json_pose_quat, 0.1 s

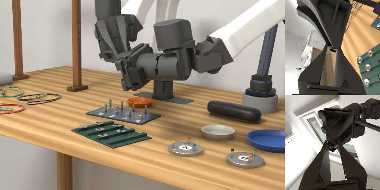R 423 -179 177, 64 77 -2, -75 62 22, 21. L 432 -169 181, -4 -99 -12, -31 13 -94, 20. Camera 1304 508 350, -79 -57 -22, -58 81 2
{"right": {"position": [0.423, -0.179, 0.177], "rotation": [0.595, -0.231, 0.676, 0.368], "gripper": 0.021}, "left": {"position": [0.432, -0.169, 0.181], "rotation": [0.118, 0.105, -0.742, 0.652], "gripper": 0.020}}

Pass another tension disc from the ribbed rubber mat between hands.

{"right": {"position": [0.424, -0.179, 0.177], "gripper": 0.018}, "left": {"rotation": [0.118, 0.106, -0.742, 0.652], "gripper": 0.034}}
